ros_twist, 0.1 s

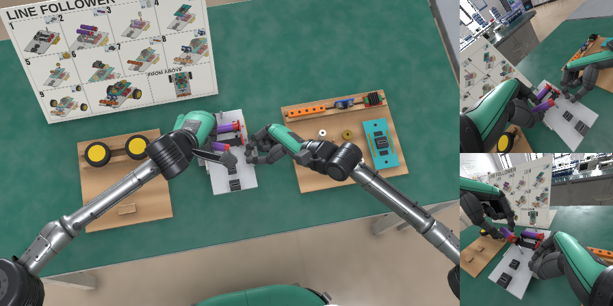R 492 -46 74, -10 74 -67, 99 13 0, 0, tips 19 37 123, 17 53 123, 7 44 73, -10 40 64, -21 39 58. L 515 36 133, -8 -15 -99, -93 38 2, 5, tips 15 -32 124, 16 -60 126, 7 -45 63, -10 -42 56, -22 -42 51. Base. Camera 171 58 1136, 30 -5 -95, -18 -98 0

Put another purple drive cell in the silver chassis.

right_twist: {linear: {x: 0.000, y: 0.000, z: 0.000}, angular: {x: 0.00, y: 0.00, z: 0.00}}
right_gripper: {position: 0.001}
right_thumb: {thumb_x: 0.000, thumb_y: 0.000, thumb_z: 0.000}
right_index: {index_x: 0.000, index_y: 0.000, index_z: 0.000}
right_middle: {middle_x: 0.000, middle_y: 0.000, middle_z: 0.000}
right_ring: {ring_x: 0.000, ring_y: 0.000, ring_z: 0.000}
right_little: {little_x: 0.000, little_y: 0.000, little_z: 0.000}
left_twist: {linear: {x: 0.031, y: -0.076, z: 0.007}, angular: {x: -0.02, y: 0.02, z: 1.09}}
left_gripper: {position: 0.000}
left_thumb: {thumb_x: 0.000, thumb_y: 0.000, thumb_z: 0.000}
left_index: {index_x: 0.000, index_y: 0.000, index_z: 0.000}
left_middle: {middle_x: 0.000, middle_y: 0.000, middle_z: 0.000}
left_ring: {ring_x: 0.000, ring_y: 0.000, ring_z: 0.000}
left_little: {little_x: 0.000, little_y: 0.000, little_z: 0.000}
cmd_vel: {linear: {x: 0.000, y: 0.000}, angular: {z: 0.00}}
